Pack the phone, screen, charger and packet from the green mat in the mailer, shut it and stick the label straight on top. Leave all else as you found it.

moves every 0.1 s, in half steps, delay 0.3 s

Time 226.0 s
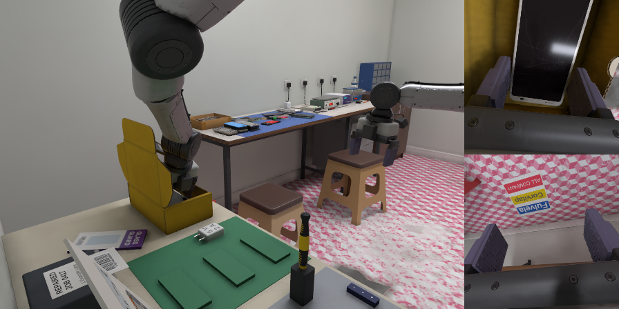C518 R596578463490599501559507420094e673527424 L458596440477593529577500564069e476497368

hold
hold
hold
hold
hold
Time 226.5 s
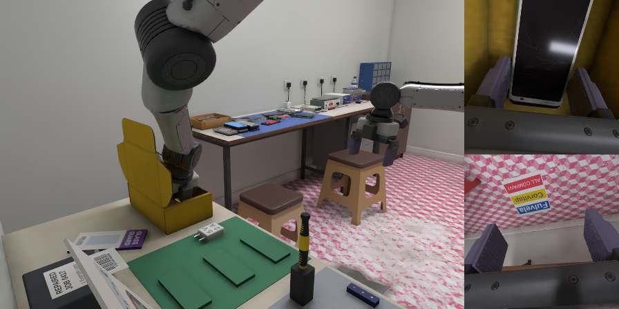C518 R596578463490599501559507420094e673527424 L458601440476593529577500564069e479500370

hold
L500478500
L500450500
L503418499500494500500
L513404493500484500477
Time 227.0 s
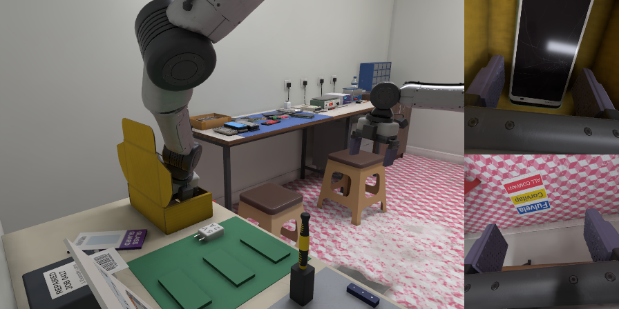C518 R596578463490599501559507420094e673527424 L458601440476593529577500564082e479500370

L533428483500458500500
L553466475500436500500e495496488
L566494471500424500500
L565504468500420500500
L563508464498420499500
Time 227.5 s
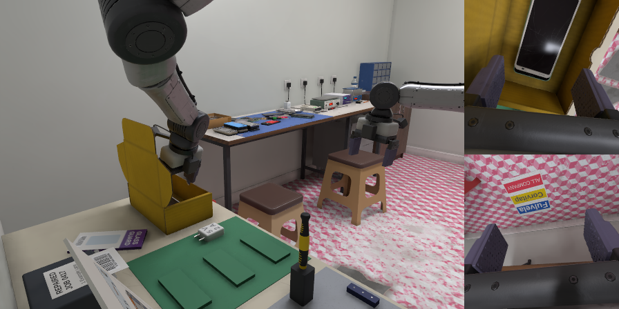C518 R596578463489599501559507420094e673527424 L462582437470593523562500579078e471491362

L560510461498422499500
L545514451500422500500
L527518438500422500500
L516518428500420500500
L514518429500424500500
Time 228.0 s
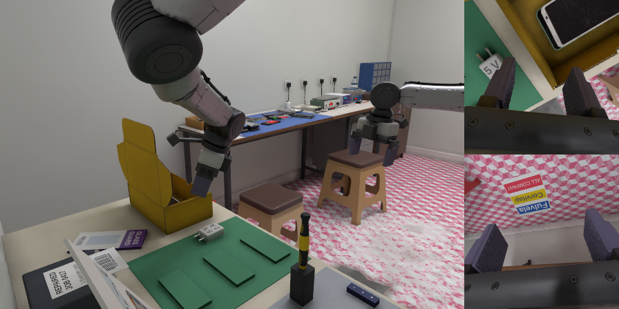C518 R596578463490599501559507420094e673527424 L478583428463593498495500600059e475497362

L511514443500440500500
L509510460498458499500
L505506480498476499500
hold
L500500500
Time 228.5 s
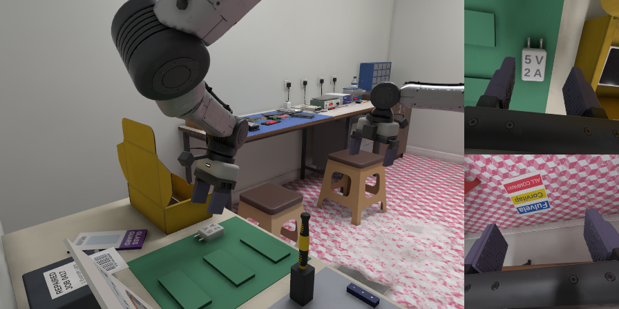C518 R596578463490599501559507420094e673527424 L482588411471593477437499578059e477502356

hold
hold
hold
L502520501500502500500
L501542503
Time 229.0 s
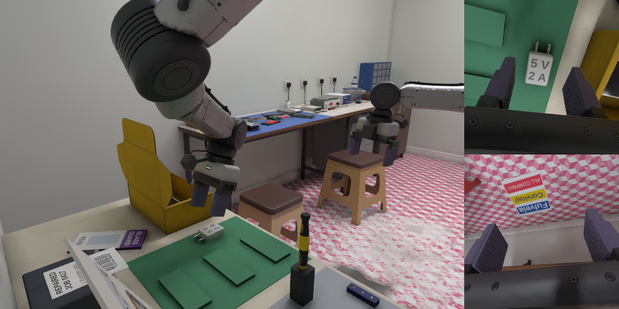C518 R596578463490599501559507420094e673527424 L483588410473593474432500573059e477502355

L502558501499502497500
L500558500499502497500
L500548500
L500534500500502500500
L502518501
